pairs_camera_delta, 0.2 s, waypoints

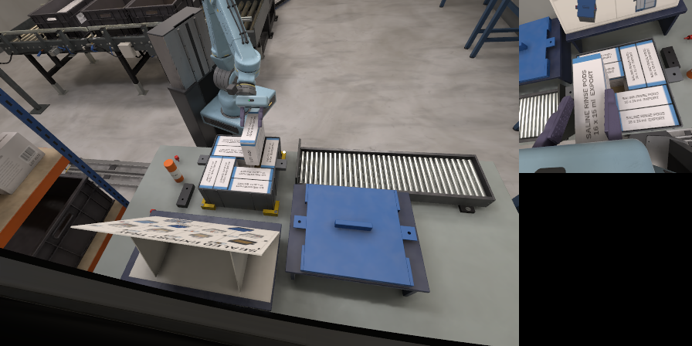R -51 -167 809, -6 100 6, -98 -7 18, 48. Base. Camera 813, -12 -58 -80

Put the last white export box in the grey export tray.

position x=+0 y=+0 z=+1 rotation rx=-0.4 ry=+0.2 rz=-0.1 grip=-9 | base forward=+0 left=+0 turn_left=+0.0
